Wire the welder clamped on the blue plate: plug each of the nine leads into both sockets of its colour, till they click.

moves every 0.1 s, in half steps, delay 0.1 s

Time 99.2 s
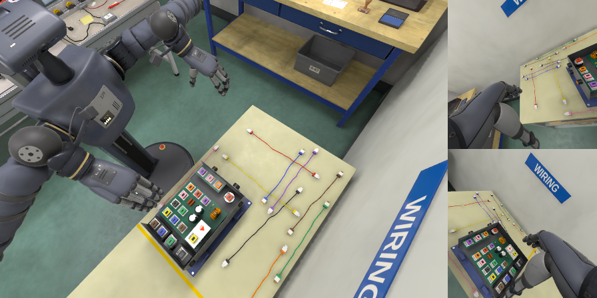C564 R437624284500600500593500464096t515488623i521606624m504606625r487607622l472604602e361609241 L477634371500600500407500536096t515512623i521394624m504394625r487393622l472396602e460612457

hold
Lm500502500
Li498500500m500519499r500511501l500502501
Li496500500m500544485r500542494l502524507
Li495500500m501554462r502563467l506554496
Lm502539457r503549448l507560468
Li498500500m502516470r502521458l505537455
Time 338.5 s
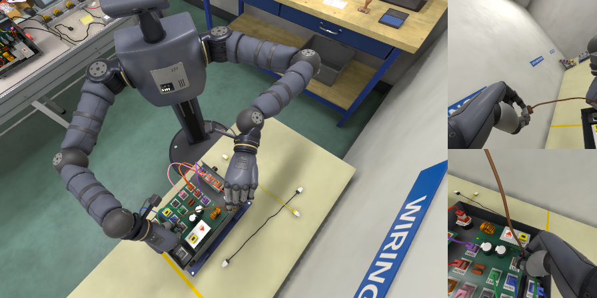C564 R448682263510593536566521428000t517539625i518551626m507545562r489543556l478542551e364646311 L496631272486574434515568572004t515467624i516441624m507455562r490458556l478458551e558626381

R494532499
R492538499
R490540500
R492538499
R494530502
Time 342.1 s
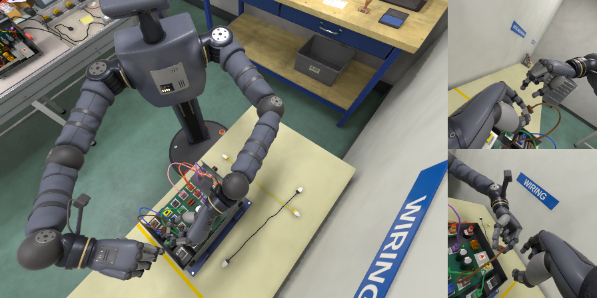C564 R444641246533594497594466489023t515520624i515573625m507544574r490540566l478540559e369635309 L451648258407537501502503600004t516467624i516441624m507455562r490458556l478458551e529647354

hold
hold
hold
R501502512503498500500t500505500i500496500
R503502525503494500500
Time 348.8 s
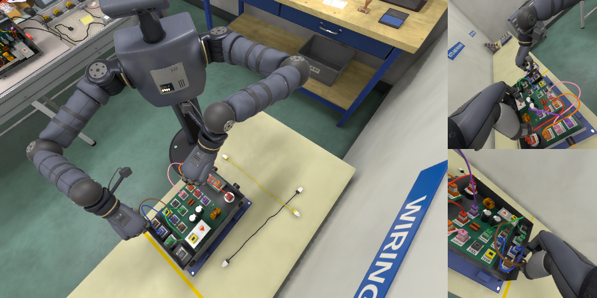C564 R423675267500600500575499434000t515539624i516553625m507545562r490543556l478542551e337646322 L471646299500600500567500574032t515486625i515421626m506456574r490460566l478461559e545618367

R502500503
hold
L500500500
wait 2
R499502498499500496500 L509500499499500498500
R497504500497498492500 L521500495
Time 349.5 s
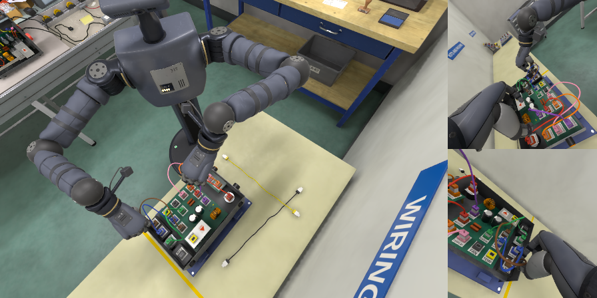C564 R423675267501600500575499434000t515539624i516553625m507545562r490543556l478542551e337646323 L471647299500600500567500574032t515486625i515421626m506456574r490460566l478461559e546618367

R497508500496496488500 L539498492497500500500e513498515
R497512500496496488500 L555498487497500500500
R500514500499498491500 L576496482496500498500
R500514500499498496500 L591496479495500496500
R500514500 L600496477495500496500
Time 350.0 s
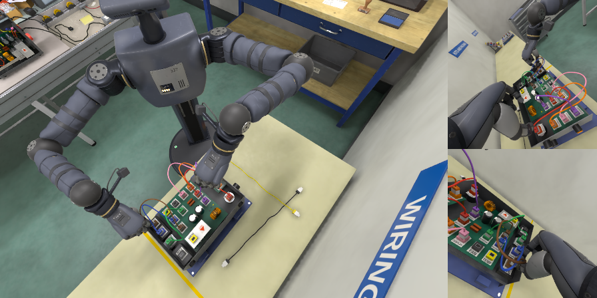C564 R423678267510599497576490436000t515539624i516553625m507545562r490543556l478542551e333649326 L486646295502600497567501575032t515486625i515421626m506456574r490460566l478461559e551620373

R500522503t502511497 L602498478495502496500
R497528502e495502504 L600502477495502496500e519506523
R497536502 L595510474495500496500
R496542501 L587526474496500495500
R496542501 L578546475496500495500
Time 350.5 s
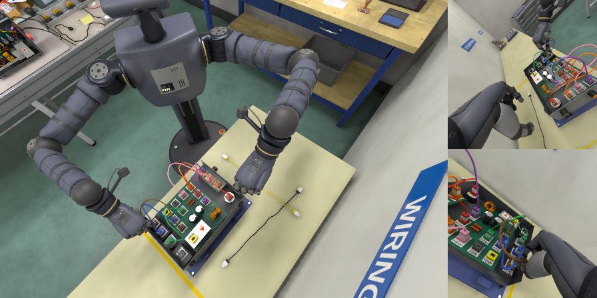C564 R423680267511599496577489437000t514540624i516553626m507545562r490543556l478542551e332649326 L513647289504600492567503574032t515486625i515421626m506456574r490460566l478461559e556624378

L568562478495500496500
R497528500 L562576480496500498500
R499518498 L559586482498500497500
R499506498 L554590483496500495500e509534513
R500500497 L553590484495500496500e507536513
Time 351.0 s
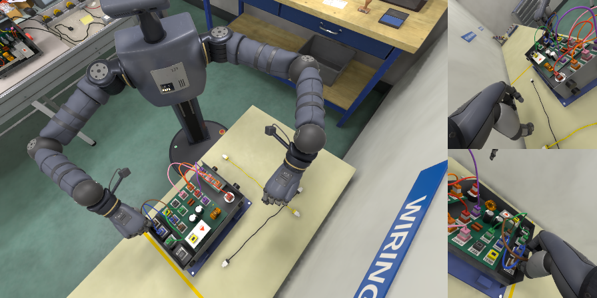C564 R423680267511599496577489437000t514540624i516553626m507545562r490543556l478542551e333649326 L531666284508599489568503574032t515486625i515421626m506456574r490460566l478461559e559634382

R500496497 L554588486495500496500e503536508
R499496498 L555588487496500498500
L553586489496500498500
R499496498 L552586487495500496500
L551582488495500496500
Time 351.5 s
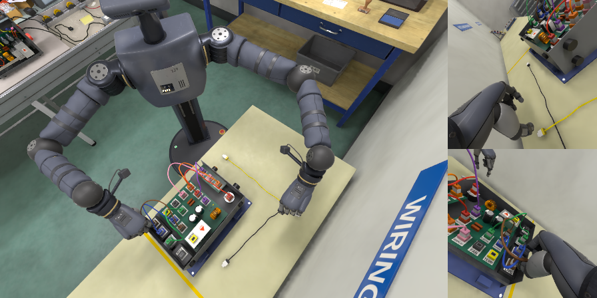C564 R423680267510599497577491437000t515541624i516553625m507545562r490543556l478542551e333649326 L546690280510598485568504573032t515486625i515421626m506456574r490460566l478461559e558645382

L543570491496500498500
L534556493496500498500
L522538496
L512522496
L506508498499500498500
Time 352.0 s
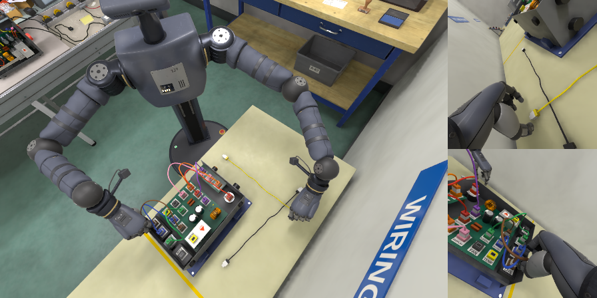C564 R423680267510599497577491437000t515541624i516553625m507545562r490543556l478542551e333649326 L555706278511598482568505573032t515486625i515421626m506456574r490460566l478461559e555652379

hold
hold
hold
hold
Rt501507497i502490496m500500501r500500501l500500501 L500504500t500491500i500509500
Rt501500499i501499499m500500503r500498503 L500510500t500488500i500512500
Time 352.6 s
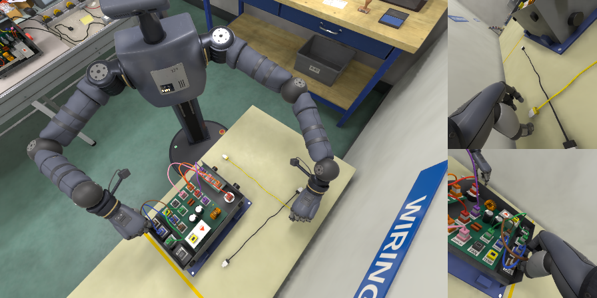C564 R423680267510599497577490437000t515541624i516553625m507545563r490543556l478542551e333649326 L556707278512598482568505573029t515484625i515423626m506456574r490460566l478461559e555653379

R500494500t500491500i499509500m500500506r500499505l501499504 L500518500500498500500t500488500i500513500
R498492501t500488501i498512500m500499506r500499505l501498505 L501524502t500489500i501513500
R496484498t500489501i498512500r500499504 L501524502t500489500i500506500e497504500
R494476495t500495500i499506500m499500502r500500502 L500520500t500496500i500506500
R493460490t500499500i500502500m499500502r500500502l500500502 L500512500t500498500i500502500
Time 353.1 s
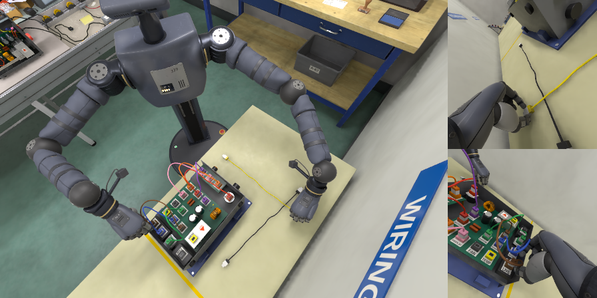C564 R422676266510599497577490436012t515528624i515566625m507544570r490541563l479540556e333648325 L556712278512598482567505574005t515468625i515439626m506456574r490460566l478461559e554654379

R491444487m500500502r500500502 L498508501t500497498i501507498
R492426489m500500502r500500502l500500502 L500508500t501491497i502510496m500500497r500499498l501499498
R493416490m500500502r500500502 Lt502488496i502512495r500500497
R495408494i500499500m500500502 Li502510497m500500497r500500497l501500497
R495404494r500499501l500499501e517454486 Li501510497m500500497r500500497l501500498
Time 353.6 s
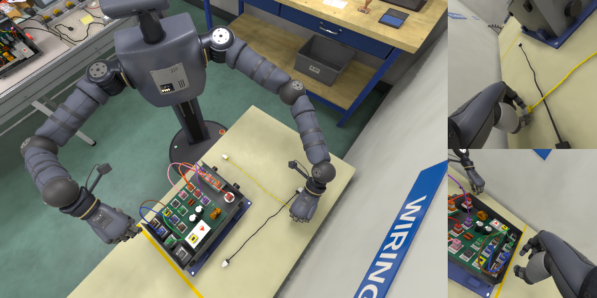C564 R420656264510599497577490437012t515528624i515566625m506544573r490541566l478540559e336641322 L556713278512598482567505574004t515468624i516442625m507456571r490460563l479460557e554655378

R493410490m500500502 Lm500500497r500500497l500500498
R492424489 Lm500500497r500500497l500500498
R494448492l501500500
R495468494 Lm500500497r500499497l500499498
R496486495
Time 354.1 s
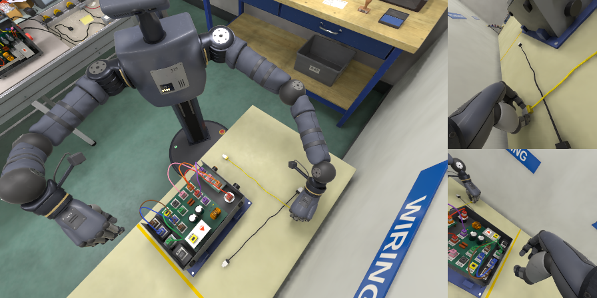C564 R418638262510599497577490437011t515528624i515565625m506544575r490540566l479539560e340632320 L556713278512598482567505574004t515468624i516441625m507456567r490460559l479460554e554655378

Lm500500497r500499498l500499498
hold
Lm500499497r500499498l500499498
hold
hold
R503502498 Lr499498499
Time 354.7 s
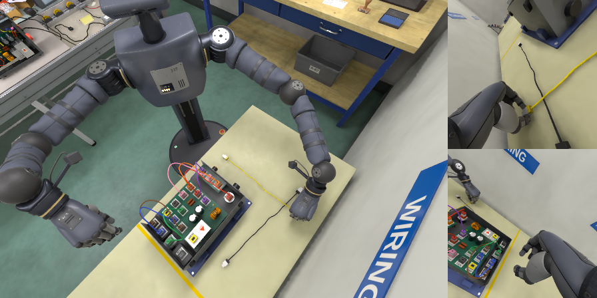C564 R418637261510599497577490437011t515528624i515565625m506544575r490540566l479539560e340632320 L556713278512598482567505574005t515468624i516441625m507455563r490458556l478458551e554655378

R502502496
hold
hold
hold
R499502496503500500500 L500502500
R496502491508502497500 L500496500
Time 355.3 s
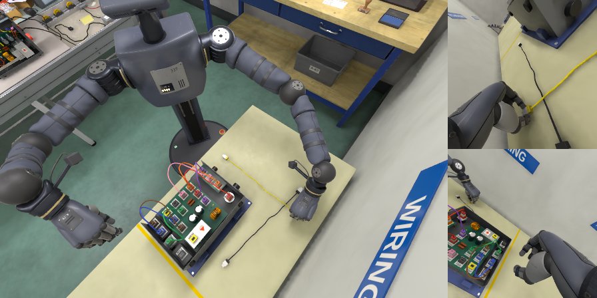C564 R418637261510599498577491436011t515528624i515565625m506544575r490540566l479539560e341632319 L556713278512598482567505574005t514467624i516441625m507455563r490457556l478458551e554655378

R489500485515502494500 L497484502500498500500
R483500483520502493500 L493472507498498501500
R482498481523502494500 L488462514
R484498482524502492500 L484456519500498503500
R488500487517502493500 L479450522498496504500
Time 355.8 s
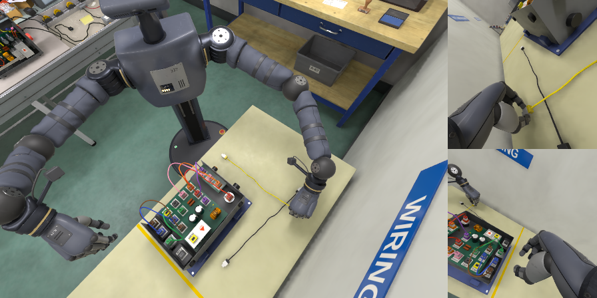C564 R414637257516597516575498434011t515528624i515565625m506544575r490540566l479539560e345631317 L553705280512598482566506575005t515467624i516441625m507455563r490457556l478458551e558651383

R491502491509502496500 L475442528496496505500
R495500496504500499500 L469432535496496505500
L463426541496494505500e529462551
L458422548496494505500
L453420551495494506500
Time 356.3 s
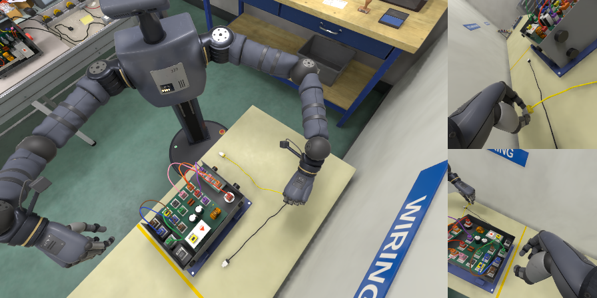C564 R413637256518596520575500434011t515528624i515565625m506544575r490540566l479539560e346631317 L544687290509597478562512578005t515467624i516441625m507455563r490457556l478458551e566643396

L450420553496492508500
L449422556496492508500
L448422557496492508500
L447422556496492508500
L448422555495492506500
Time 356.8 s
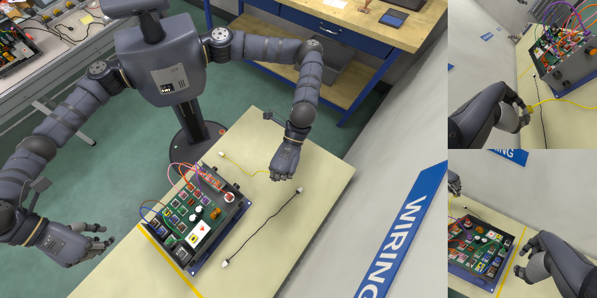C564 R413637256518596520575500434011t515528624i515565625m506544575r490540566l479539560e346631317 L530665305504596474555520581005t515467624i516441625m507455563r490457556l478458551e570636410

R500500500 L448422555495494506500
L448422555496494508500
L450422553496492508500e501472522
L453420548496492508500e499472513
L456416542496494508500e499472506
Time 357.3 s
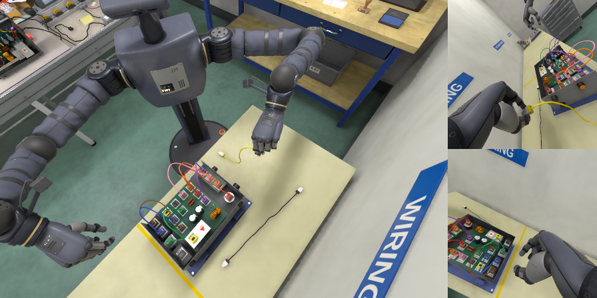C564 R413637256518596520575500434011t515528624i515565625m506544575r490540566l479539560e346631317 L517643320500595469547527584005t515467624i516441625m507455563r490457556l478458551e571630417

L460414534495494506500
L464410529496494505500
L466408522496494505500
L471404514496494505500
L476402508496494505500
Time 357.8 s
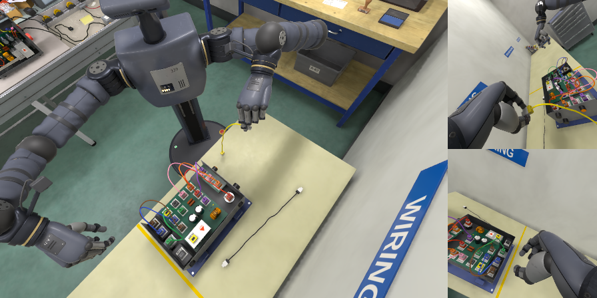C564 R413637256518596520575500434011t515528624i515565625m506544575r490540566l479539560e346631317 L507618327498593464541533585005t515467624i516441625m507455563r490457556l478458551e569621412

L480398500496494505500
L484396494496496505500e477446458
L486394491496496505500e473440463
L483394487496494505500e468438462
L482398486495494504500e464440460
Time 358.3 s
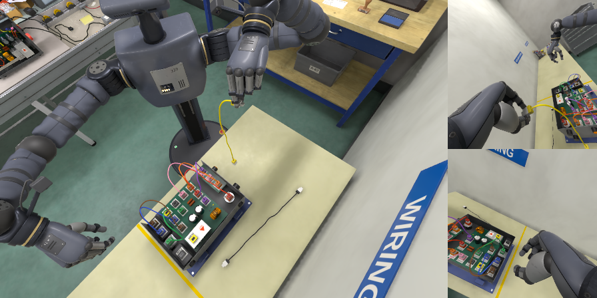C564 R413638256518596520575500434011t515528624i515565625m506544575r490540566l479539560e346631317 L502590325495592461535538586005t515467624i516441625m507455563r490457556l478458551e562606401

L478406479497496502500e460442462
L473416473497496502500
L467426467495494504500
L460436462496494505500
L453448455496494505500
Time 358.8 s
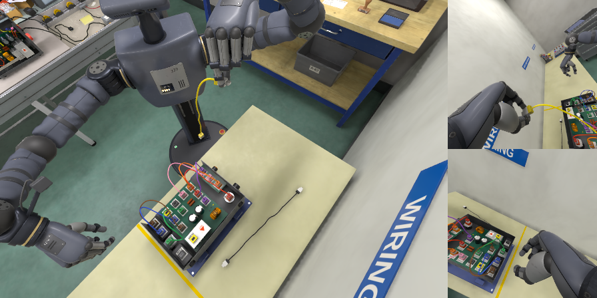C564 R413637256518596520575500434011t515528624i515565625m506544575r490540566l479539560e346631317 L494567317493591459529541586005t515467624i516441625m507455563r490457556l478458551e550591390

L447456447495496504500
L440466440495496504500
L433474438495494504500
L426486432495494504500e436472462
L424492429495496504500
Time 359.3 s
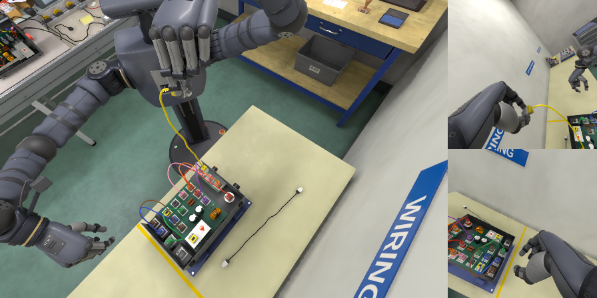C564 R413637256518596520575500434011t515528624i515565625m506544575r490540566l479539560e346631317 L476559301492589456524545586005t515467624i516441625m507455563r490457556l478458551e533582378

L427494429495496504500
L429496433496496505500
L436496438496496505500
L444496447495496504500
L453496455
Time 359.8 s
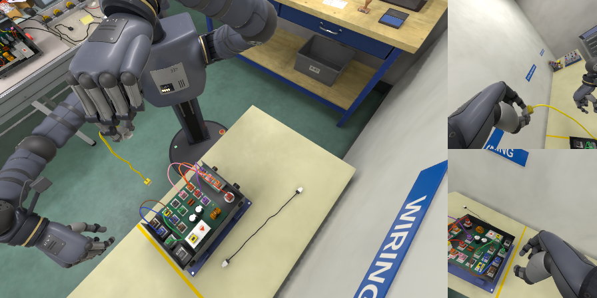C564 R413638256518596520575500434011t515528624i515565625m506544575r490540566l479539560e346631317 L458558283491588453519548586005t515467624i516441625m507455563r490457556l478458551e512579368

L460496462497498502500
L469496471497498502500
L476496478t503489497
L484498484498498501500e475492503
L490498493e486490508
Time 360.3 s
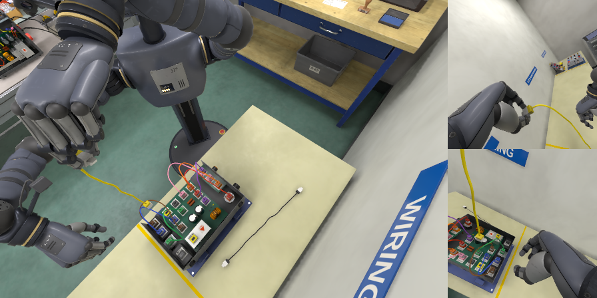C564 R413638256518596520575500434011t515528624i515565625m506544575r490540566l479539560e346631317 L450557275491587451517549585005t516468624i516441625m507455563r490457556l478458551e500578366

L496498498
hold
hold
hold
hold
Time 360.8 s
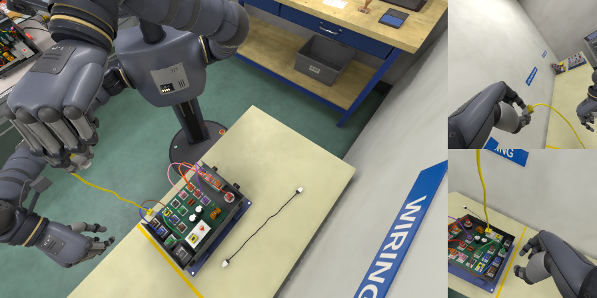C564 R413638256518596520575500434011t515528624i515565625m506544575r490540566l479539560e346631317 L449557274491587451517550585005t516467624i516441625m507455563r490457556l478458551e499577366

R500498503
hold
Lt500489497
hold
hold
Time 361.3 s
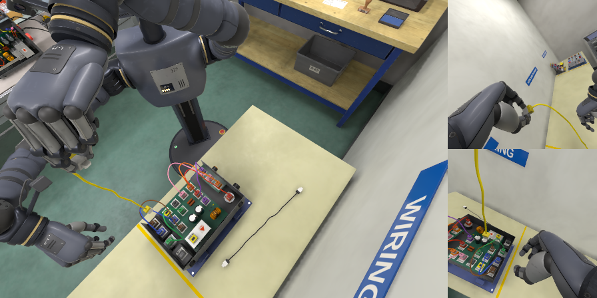C564 R413637256518596520575500434011t515528624i515565625m506544575r490540566l479539560e346631317 L449557274490587451517550585004t516467624i516441625m507455563r490457556l478458551e499577366

hold
hold
hold
hold
hold
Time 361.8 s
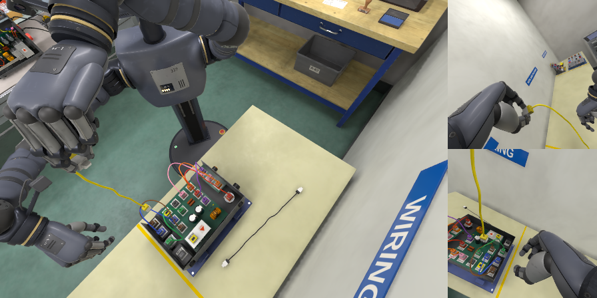C564 R413637256518596520575500434011t515528624i515565625m506544575r490540566l479539560e346631317 L449557274490587451517550585004t515467624i516441625m507455563r490457556l478458551e499577366

hold
hold
hold
hold
hold
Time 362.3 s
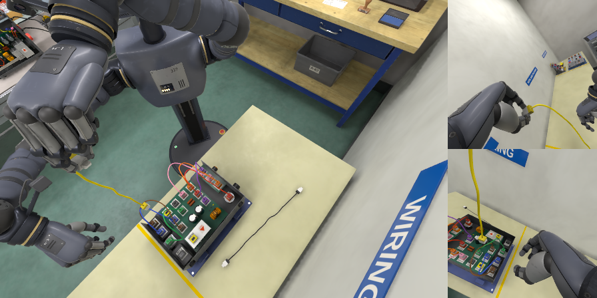C564 R413637256518596520575500434011t515528624i515565625m506544575r490540566l479539560e346631317 L449557274490587451517550585004t515467624i516441625m507455563r490457556l478458551e499577366

hold
hold
hold
hold
hold
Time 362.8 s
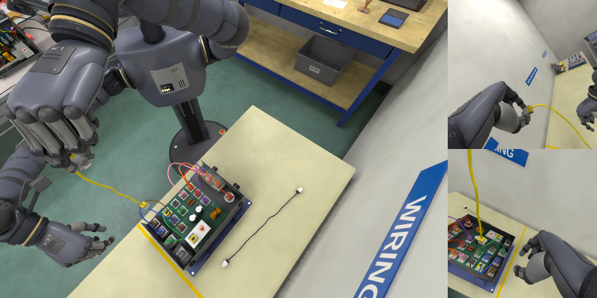C564 R413637256518596520575500434011t515528624i515565625m506544575r490540566l479539560e346631317 L449557274490587451517550585004t515467624i516441625m507455563r490457556l478458551e499577366

hold
hold
hold
hold
hold
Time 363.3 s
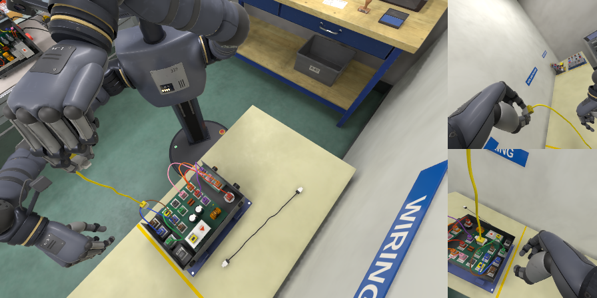C564 R413637256518596520575500434011t515528624i515565625m506544575r490540566l479539560e346631317 L449557274490587451517550585004t515467624i516441625m507455563r490457556l478458551e499577366

hold
R506500508
R514500517499498498500
R525500528498496497500
R538500539498496497500
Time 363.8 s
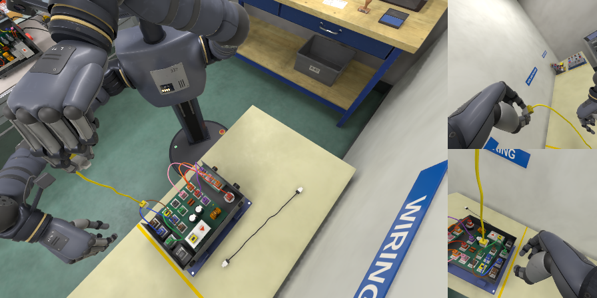C564 R416638259519596520576499435011t515528624i515565625m506544575r490540566l479539560e345632317 L449557274490587451517550585004t515467624i516441625m507455563r490457556l478458551e499577366

R544500544499494496500
R546500546499494496500
R544500547498494497500e495504504
R542498544496494495500e494502502
R532498538
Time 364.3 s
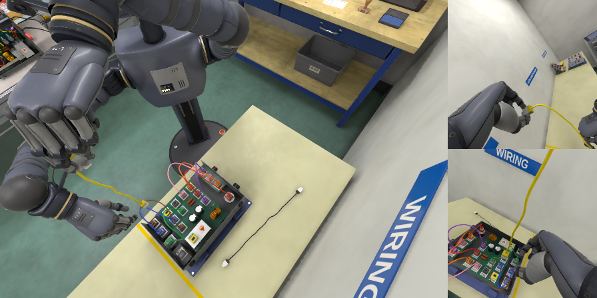C564 R428637271521596518579494439011t515528624i515565625m506544575r490540566l479539560e344634318 L449557274490587451517550585004t515467624i516441625m507455563r490457556l478458551e499577366

R524498530500498497500
R514498517
R507498507
R502500503
R501500502
